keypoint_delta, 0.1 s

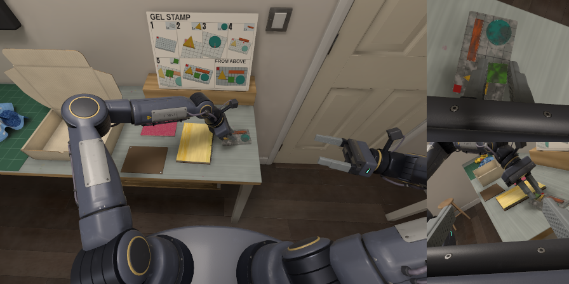R 315 472 313, -94 7 33, 34 32 88, 110. L 77 627 484, 53 84 11, 22 0 -98, 25. Base. Camera 682, 0 81 58, 100 0 0

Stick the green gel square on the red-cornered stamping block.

R500500500500500500500500500 L518504514496500489507499482 B500500500
